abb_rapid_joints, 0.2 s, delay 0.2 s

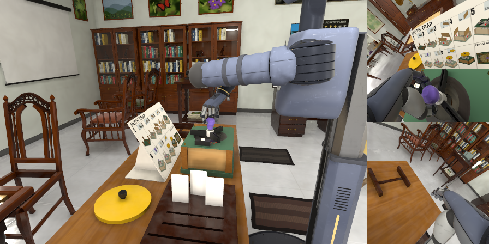R joints 114 87 -124 133 -132 86 -78, 420 -414 240, 4 3 -100, 62 -78 0, 96, tips 14 -27 114, 21 121 115, 4 122 115, -12 122 112, -28 115 94. L joints 83 -12 -99 91 65 -115 150, 412 -98 193, 0 -1 -100, -66 -75 0, 44, tips 15 -17 125, 24 -76 126, 6 -76 125, -10 -40 66, -21 -39 59. Torso joints 739. Base. Camera 167 881 501, 35 -89 -30, -93 -36 -2
T_ROB_R: MoveAbsJ [114.4,86.6,-123.6,132.5,-132.4,86.0,-78.0], vmax, fine, tool0;
T_ROB_R: g_MoveTo 96.0;
T_ROB_R: Set_thumb [13.9,-27.1,113.9];
T_ROB_R: Set_index [20.9,121.2,114.8];
T_ROB_R: Set_middle [3.9,121.6,115.5];
T_ROB_R: Set_ring [-12.1,121.8,112.1];
T_ROB_R: Set_little [-27.7,115.5,93.7];
T_ROB_L: MoveAbsJ [83.1,-11.8,-99.1,91.4,65.0,-114.8,150.2], vmax, fine, tool0;
T_ROB_L: g_MoveTo 44.4;
T_ROB_L: Set_thumb [14.9,-16.8,124.7];
T_ROB_L: Set_index [23.9,-76.2,125.7];
T_ROB_L: Set_middle [6.4,-76.1,125.3];
T_ROB_L: Set_ring [-10.2,-40.3,65.7];
T_ROB_L: Set_little [-21.1,-38.8,59.4];
Set_torso [739.0];
Set_base [0.0,0.0,0.0];

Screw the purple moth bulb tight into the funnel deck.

T_ROB_R: MoveAbsJ [114.6,86.8,-123.5,132.6,-132.3,86.1,-78.2], vmax, fine, tool0;
T_ROB_R: Set_thumb [15.5,-27.7,113.8];
T_ROB_R: Set_index [21.0,121.2,114.9];
T_ROB_R: Set_middle [3.7,121.8,116.3];
T_ROB_R: Set_little [-28.3,118.0,91.0];
T_ROB_L: MoveAbsJ [85.7,-14.7,-100.7,85.0,74.8,-115.2,160.4], vmax, fine, tool0;
T_ROB_L: g_MoveTo 23.0;
T_ROB_L: Set_thumb [14.9,-22.3,124.2];
T_ROB_L: Set_index [24.0,-68.8,125.7];
T_ROB_L: Set_middle [6.4,-70.9,125.0];
T_ROB_L: Set_ring [-10.3,-39.9,65.0];
T_ROB_L: Set_little [-20.8,-38.8,59.4];
Set_base [-0.1,0.0,0.0];
